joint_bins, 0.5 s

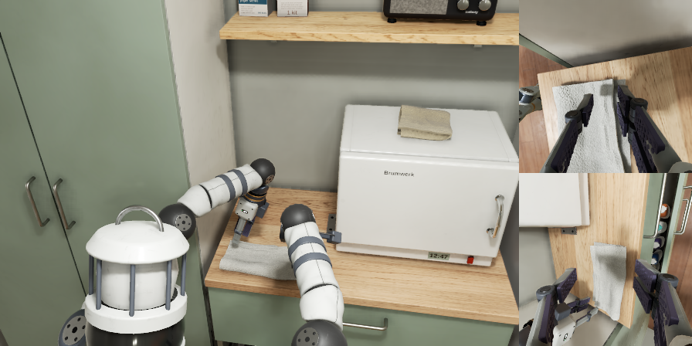R joints 140 -6 81 55 -73 -64 -67, 546 143 1015, 45 38 -81, -62 -52 -59, 80. L joints 138 20 27 34 -49 -98 -62, 524 391 916, -19 26 -95, 86 51 -3, 34. Torso joints 386. Camera -68 -513 1798, 50 68 -53, 79 -62 -4

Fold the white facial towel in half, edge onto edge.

125 129 127 129 128 130 129 170 94 128 154 84 118 117 107 51 130
